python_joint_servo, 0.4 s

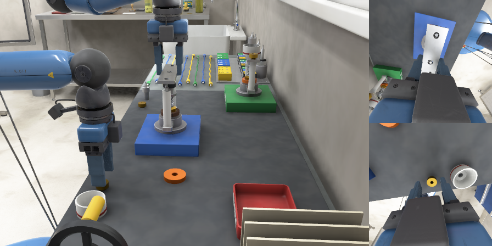R joints 4 8 85 0 -93 -3, 490 -244 897, 0 0 -100, -1 -100 0, 50. L joints -22 38 67 0 -105 -68, 610 3 1056, 1 0 -100, -100 1 -1, 40. Torso joints 831. Base. Camera 706 -886 1288, -6 92 -39, 100 6 -1
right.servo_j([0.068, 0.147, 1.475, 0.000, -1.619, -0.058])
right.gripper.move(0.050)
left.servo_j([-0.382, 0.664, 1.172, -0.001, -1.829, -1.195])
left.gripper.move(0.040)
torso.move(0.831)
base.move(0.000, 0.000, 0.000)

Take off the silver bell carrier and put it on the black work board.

right.servo_j([-0.063, 0.228, 1.558, 0.000, -1.784, 0.071])
left.servo_j([-0.333, 0.630, 1.319, 0.000, -1.943, -1.245])
left.gripper.move(0.032)
